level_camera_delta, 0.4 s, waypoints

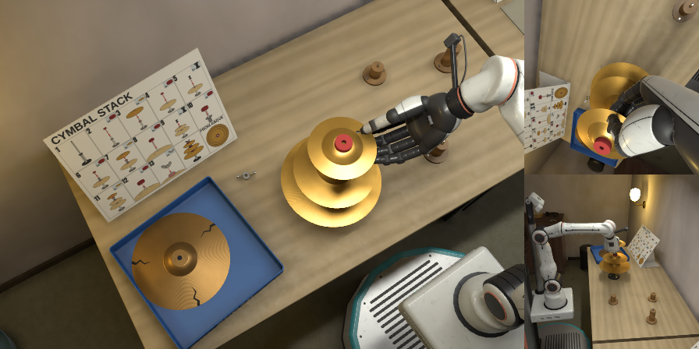R 215 1001 474, -95 22 -23, 18 97 18, 0, tips 30 88 157, 30 101 179, 6 97 179, -18 97 173, -39 99 155. Camera 1335, 0 94 35, 100 0 0

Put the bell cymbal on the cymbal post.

R499524500501500502500t500507495i500493499m500498499r500499500l500500500
